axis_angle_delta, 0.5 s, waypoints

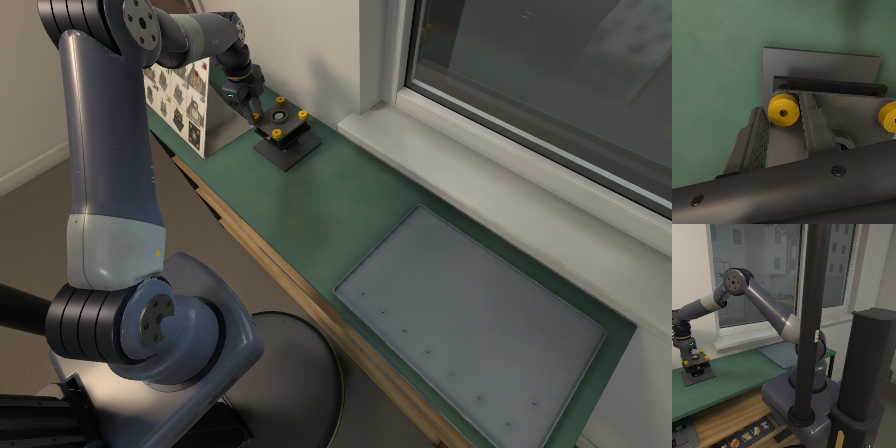R 518 370 123, 0 0 -100, 93 38 0, 30. Base. Camera 208 -304 691, 32 40 -86, 70 -71 -7

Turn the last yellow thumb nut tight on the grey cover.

position: 0.2 0.3 0.0; rotation: 0.00 0.00 1.00 66.2
base: 0.0 0.0 0.0
